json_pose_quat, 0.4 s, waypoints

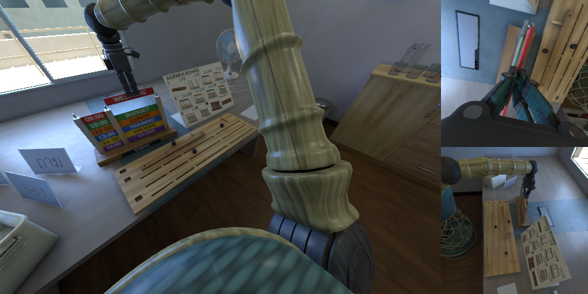R 852 -111 277, 0 0 -100, -100 -2 0, 5. Camera 117 -49 545, 58 -43 -69, -59 -81 0
{"arm": {"position": [0.852, -0.111, 0.277], "rotation": [0.001, 0.714, -0.700, -0.002], "gripper": 0.005}}

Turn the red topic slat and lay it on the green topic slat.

{"arm": {"position": [0.853, -0.111, 0.256], "rotation": [0.000, 0.715, -0.700, 0.002], "gripper": 0.000}}
